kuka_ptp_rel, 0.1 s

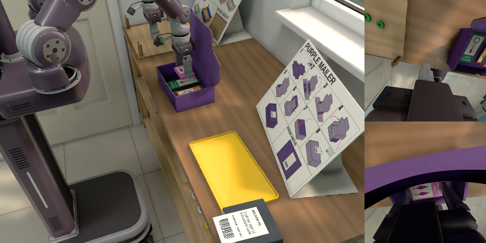R joints -28 51 27 64 -1 39 26, 490 36 103, 1 0 -100, 5 -100 1, 81. L joints 12 39 12 105 0 23 -10, 440 269 152, 0 0 -100, 5 -100 0, 0. Torso joints 733. Base. Camera 179 -1038 793, 20 74 -65, 95 -31 -7

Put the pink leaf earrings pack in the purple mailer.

R: PTP_REL {A1 -0.02, A2 2.69, A3 0.08, A4 -1.59, A5 -0.02, A6 -1.18, A7 0.05}
R: GRIP(72.0)
